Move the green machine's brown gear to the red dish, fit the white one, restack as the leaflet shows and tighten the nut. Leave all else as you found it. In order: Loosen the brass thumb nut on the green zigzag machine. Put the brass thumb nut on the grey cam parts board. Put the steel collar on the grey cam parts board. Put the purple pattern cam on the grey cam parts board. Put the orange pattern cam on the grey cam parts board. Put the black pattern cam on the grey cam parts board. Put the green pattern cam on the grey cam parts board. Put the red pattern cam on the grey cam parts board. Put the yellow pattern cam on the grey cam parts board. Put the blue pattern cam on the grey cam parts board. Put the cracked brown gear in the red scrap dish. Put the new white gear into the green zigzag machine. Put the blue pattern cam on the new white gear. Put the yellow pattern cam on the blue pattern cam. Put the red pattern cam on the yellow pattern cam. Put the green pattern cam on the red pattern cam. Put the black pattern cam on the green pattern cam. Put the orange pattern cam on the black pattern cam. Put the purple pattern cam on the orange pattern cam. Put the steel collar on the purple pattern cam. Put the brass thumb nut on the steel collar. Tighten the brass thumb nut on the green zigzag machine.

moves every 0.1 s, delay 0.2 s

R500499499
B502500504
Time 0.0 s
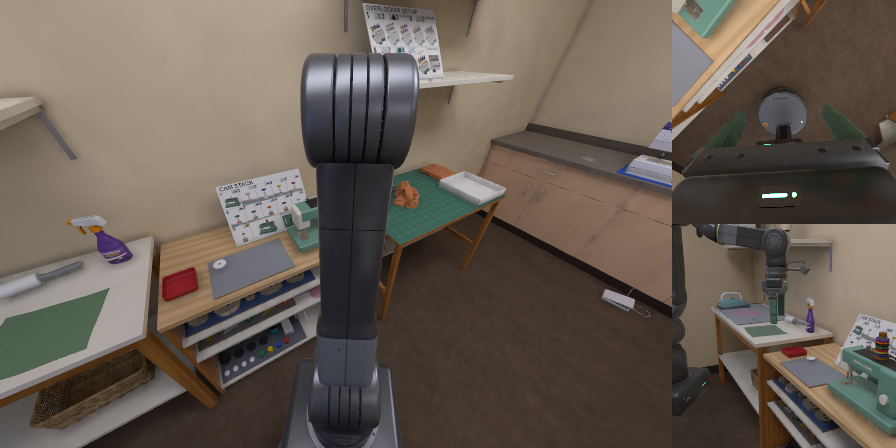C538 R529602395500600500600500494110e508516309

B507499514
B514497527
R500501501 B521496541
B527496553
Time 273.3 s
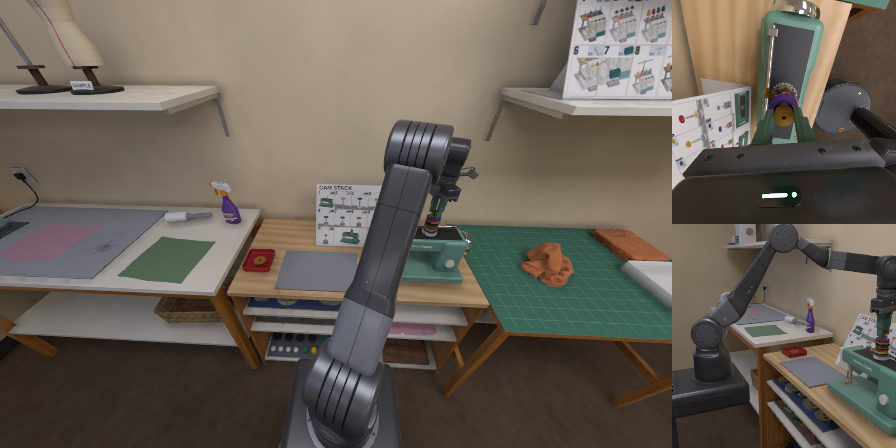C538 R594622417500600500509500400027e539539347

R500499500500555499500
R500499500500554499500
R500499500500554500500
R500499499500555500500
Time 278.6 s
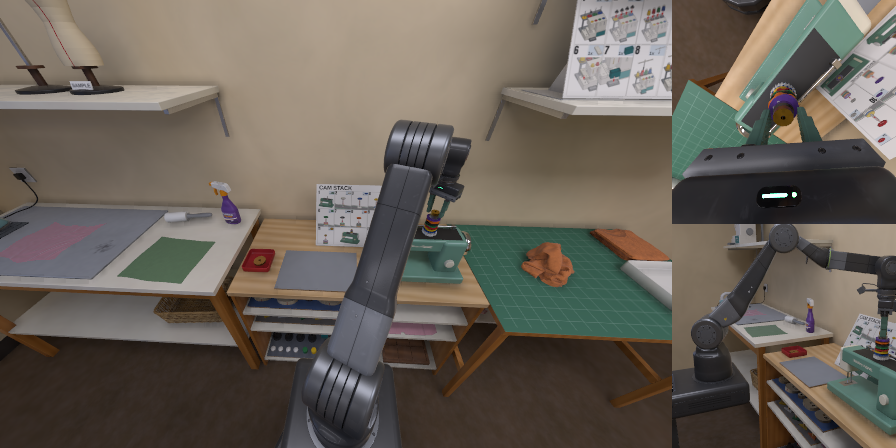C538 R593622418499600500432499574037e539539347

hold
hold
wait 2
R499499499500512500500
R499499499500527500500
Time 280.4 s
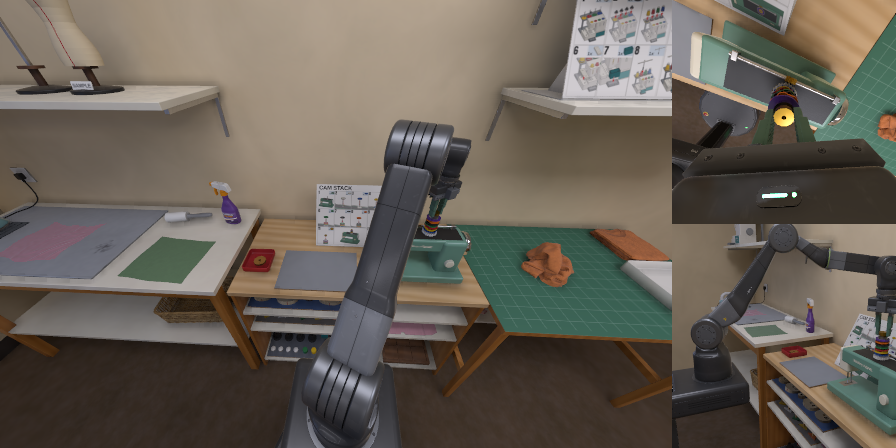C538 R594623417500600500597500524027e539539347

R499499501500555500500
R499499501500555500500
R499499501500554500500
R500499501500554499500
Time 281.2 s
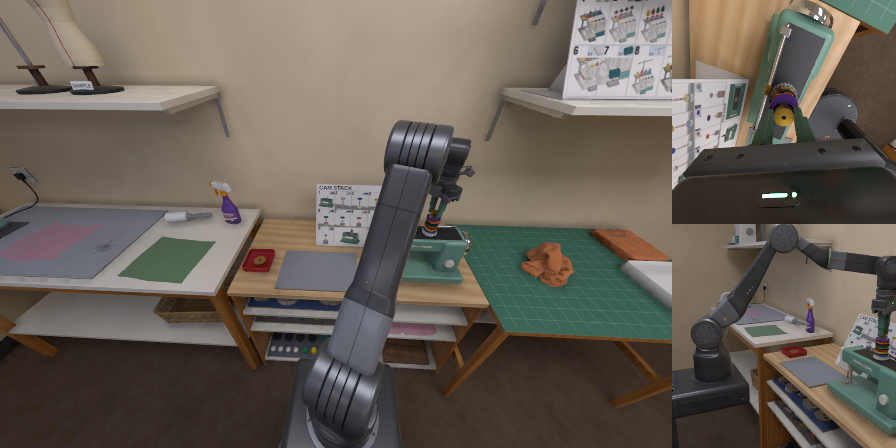C538 R593623417499600500518500402027e539539347

R500499500500555500500
R500499500500555500500
R500499500500554500500
R500499500500554500500
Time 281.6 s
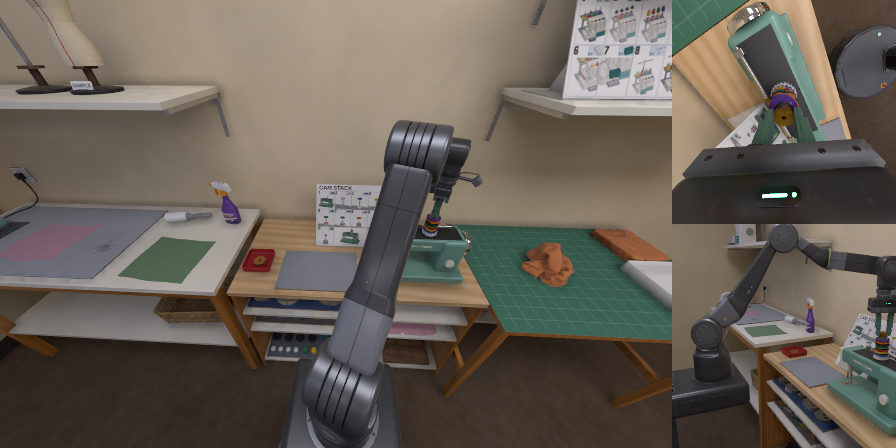C538 R593623418499600500449500414027e539539347

R500499499500555500500
R499499499500553500500
R499499499500544500500
R499499499500533500500
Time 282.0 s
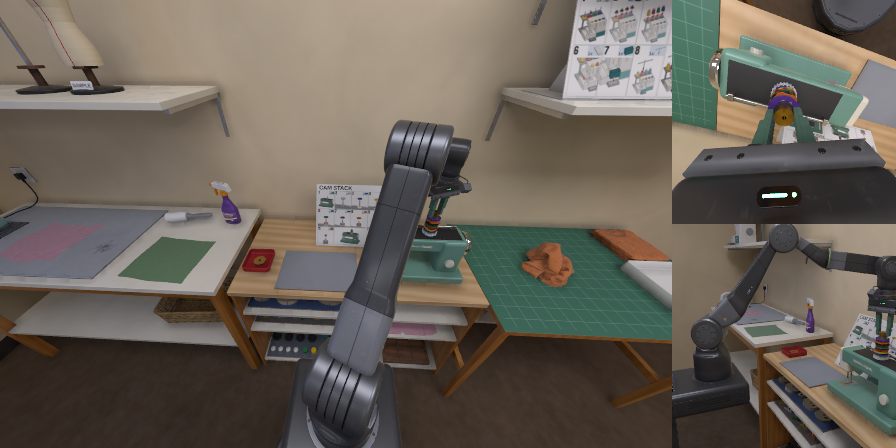C538 R594623418500600500401500487027e539539347

R499499499500518500500
R499499499500506500500
hold
hold
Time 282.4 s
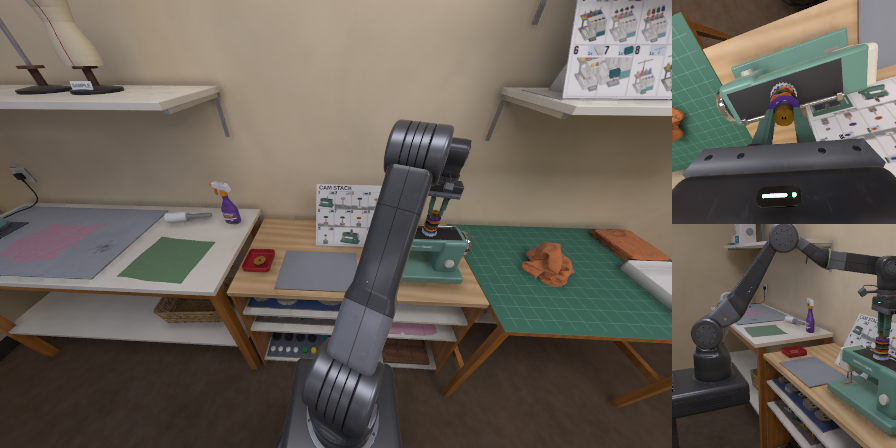C538 R594623418500600501404500527027e539539346

R499499499500500500510
hold
hold
hold
R499499499500494500500
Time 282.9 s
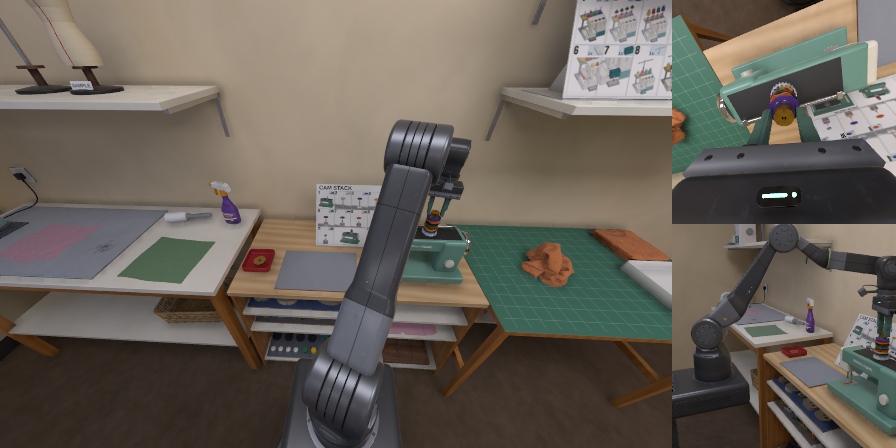C538 R594623418500600501404500527037e539539346

R499499499500482500500
R499499499500467500500
R499499499500455500500
R499499499500448500500
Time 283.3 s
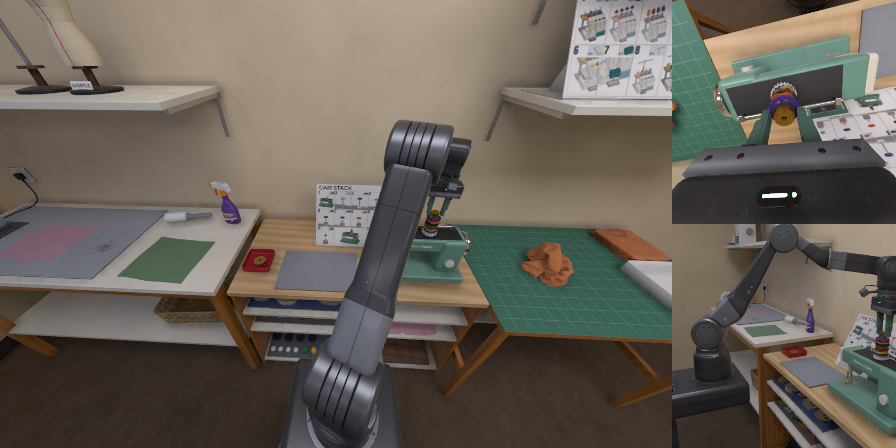C538 R594623418500600500400499509037e539539347

R499499499500446500500
R498499499500446500500
R498499499500446500500
R499499499500446500500
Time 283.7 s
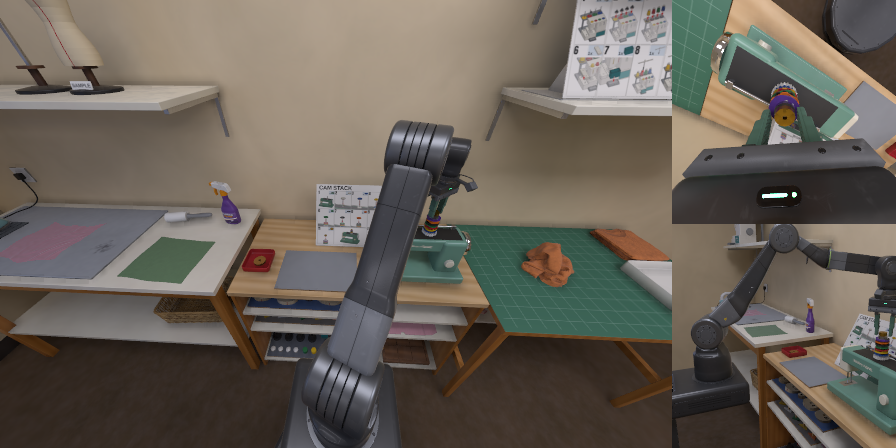C538 R594623418499600500422500438037e539539347

R499499499501445500500
R499499499501445500500
R499499499500446500500
R499499499500446500500
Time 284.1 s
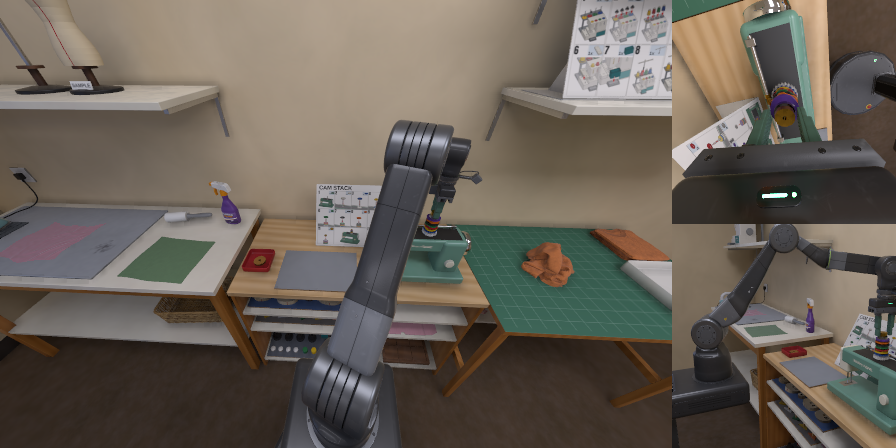C538 R594623418500600500492500400037e539539347

R499499499500446500500
R499499499500446500500
R499499499500445500500
R499499499500445500500
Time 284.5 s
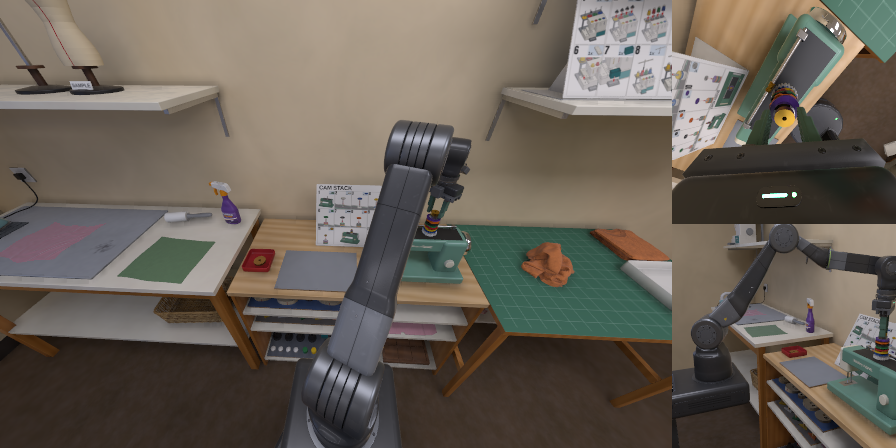C538 R594623418499600500574500432037e539539347

R499499499501446500500
R499499499501446500500
R499499499500446499500
R499499499500446499500
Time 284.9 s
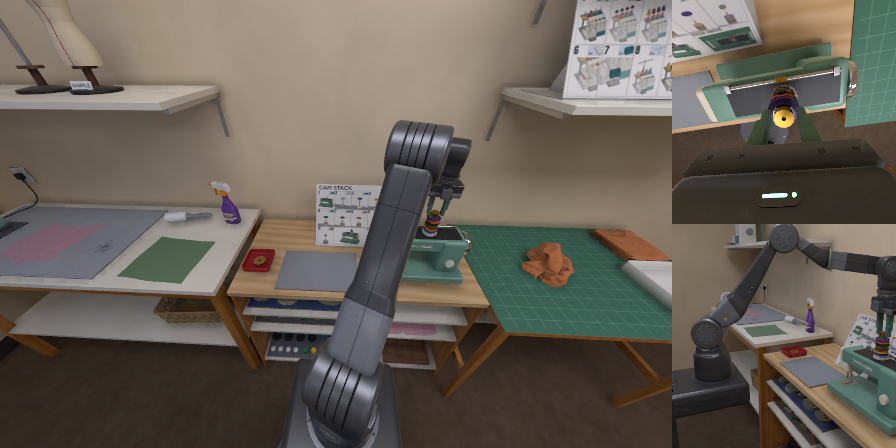C538 R594623418499600500600501507037e539539347

R498499499500445500500
R499499499500445500500
R499499499500446500500
R499499499500446500500
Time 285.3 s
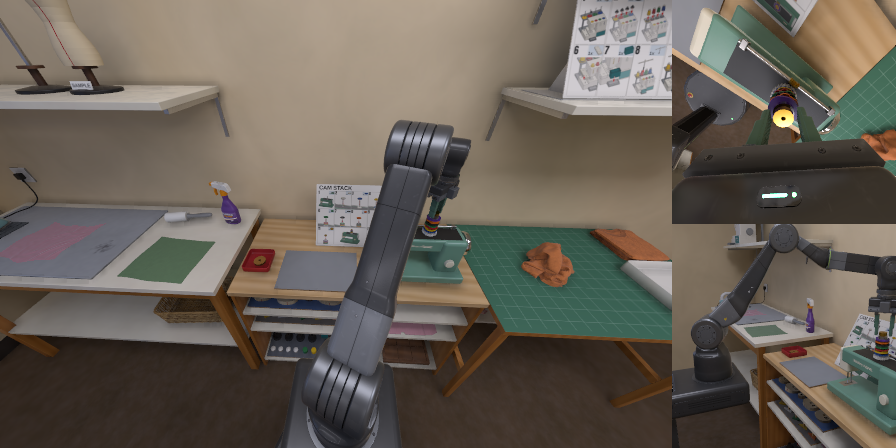C538 R594623418500600500571500571037e539539347

R499499499500446500500
R499499499501446500500
R499499499501445500500
R499499499500451500500
